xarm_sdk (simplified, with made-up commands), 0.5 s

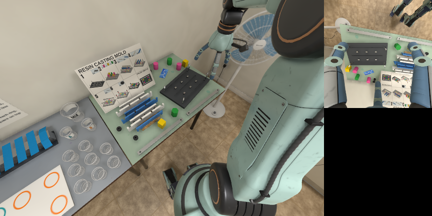R 421 -192 1137, 0 0 -100, 0 100 0, 142, tips 0 -82 147, 71 41 147, -71 41 147. Base. Camera 36 189 1515, 52 -18 -84, -33 -94 0
arm.set_servo_cartesian([420.7, -192.1, 1137.1, -179.9, 0.1, 180.0])
arm.set_gripper_position(850)
arm.move_thumb(0.0, -81.8, 146.7)
arm.move_index(70.7, 40.8, 146.7)
arm.move_middle(-70.7, 40.7, 146.8)
base.move(0.0, 0.0, 0.0)

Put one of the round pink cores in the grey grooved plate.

arm.set_servo_cartesian([422.5, -193.6, 1136.1, -180.0, 0.0, 180.0])
base.move(47.3, -57.2, 6.9)
